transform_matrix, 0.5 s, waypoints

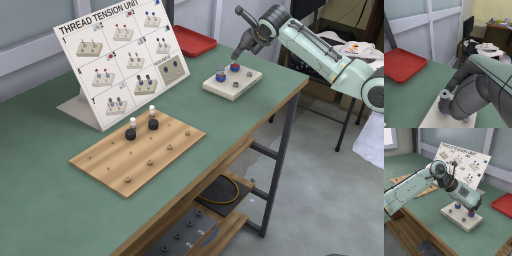R 673 -87 92, 51 11 -85, 20 -98 0, 6, tips 21 37 148, 21 70 150, 8 54 76, -13 52 68. Camera 4 1029 721, 48 -64 -59, -77 -63 6
matrix: 0.835 0.204 0.511 0.673 0.173 -0.979 0.108 -0.087 0.522 -0.002 -0.853 0.092; gripper: 0.006; thumb: 0.021 0.037 0.148; index: 0.021 0.070 0.150; middle: 0.008 0.054 0.076; ring: -0.013 0.052 0.068

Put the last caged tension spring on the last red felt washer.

matrix: 0.837 0.209 0.506 0.673 0.178 -0.978 0.109 -0.087 0.517 -0.001 -0.856 0.092; gripper: 0.007; thumb: 0.021 0.036 0.148; index: 0.022 0.071 0.150; middle: 0.008 0.053 0.076
